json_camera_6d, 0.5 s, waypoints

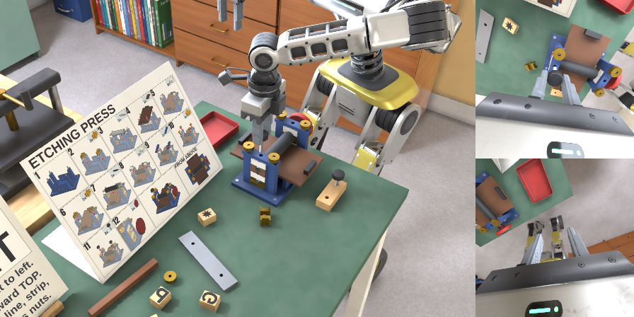R -18 -347 1316, 0 73 68, -65 -51 56, 48. L 54 -54 1154, 0 73 68, 51 -58 63, 28. Base. Camera 1761, 0 -73 -68
{"right": {"position": [-0.018, -0.347, 1.316], "rotation": [-0.759, 0.444, -0.476, -0.651, -0.512, 0.560], "gripper": 0.048}, "left": {"position": [0.054, -0.054, 1.154], "rotation": [-0.858, -0.349, 0.376, 0.513, -0.582, 0.631], "gripper": 0.028}, "base": [0.000, 0.000, 0.000]}

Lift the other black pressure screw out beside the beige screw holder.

{"right": {"position": [-0.018, -0.347, 1.316], "rotation": [-0.759, 0.443, -0.477, -0.651, -0.512, 0.560], "gripper": 0.048}, "left": {"position": [0.075, -0.065, 1.135], "rotation": [0.023, -0.680, 0.733, 1.000, 0.018, -0.014], "gripper": 0.000}, "base": [0.000, 0.000, 0.000]}
